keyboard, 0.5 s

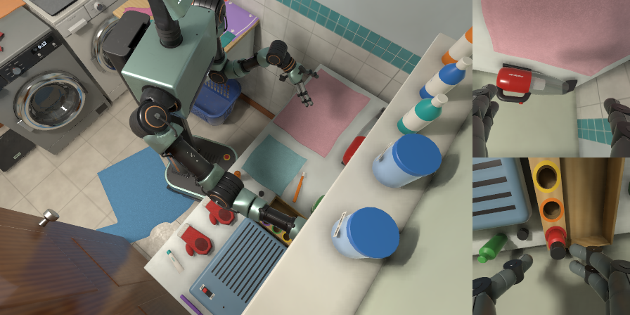R 270 1051 40, 15 98 -13, 71 -1 71, 45, tips 0 -31 145, 12 30 146, -12 30 146. L 325 971 698, 72 64 -25, 33 0 95, 126, tips 0 75 145, 12 -74 147, -12 -74 147. Base. Camera 2033, 0 93 37, 100 0 0

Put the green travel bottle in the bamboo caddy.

R> a58 r1 s66 k4 q4 l4 z4 thumb 0 -1 0 index 0 1 0 middle 0 2 0
